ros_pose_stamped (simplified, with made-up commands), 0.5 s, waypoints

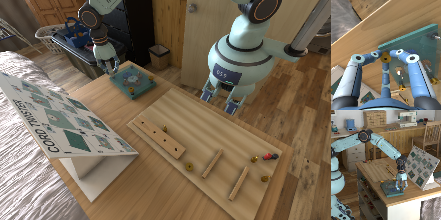R 450 -430 856, 1 0 -100, -51 86 -1, 22, tips 0 -19 147, 16 10 147, -17 10 147. Base. Camera 741 173 1306, -47 -42 -78, -64 76 -2
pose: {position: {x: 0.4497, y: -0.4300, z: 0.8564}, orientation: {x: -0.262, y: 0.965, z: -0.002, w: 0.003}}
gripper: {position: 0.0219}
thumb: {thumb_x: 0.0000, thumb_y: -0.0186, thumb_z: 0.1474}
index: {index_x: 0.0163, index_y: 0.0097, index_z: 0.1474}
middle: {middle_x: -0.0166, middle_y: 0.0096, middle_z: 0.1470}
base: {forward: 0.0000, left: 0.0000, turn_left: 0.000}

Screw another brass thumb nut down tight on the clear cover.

pose: {position: {x: 0.4490, y: -0.4299, z: 0.8568}, orientation: {x: 0.121, y: 0.993, z: -0.001, w: 0.004}}
gripper: {position: 0.0053}
thumb: {thumb_x: 0.0000, thumb_y: -0.0094, thumb_z: 0.1431}
index: {index_x: 0.0076, index_y: 0.0042, index_z: 0.1419}
middle: {middle_x: -0.0079, middle_y: 0.0035, middle_z: 0.1420}
base: {forward: 0.0001, left: 0.0000, turn_left: 0.000}
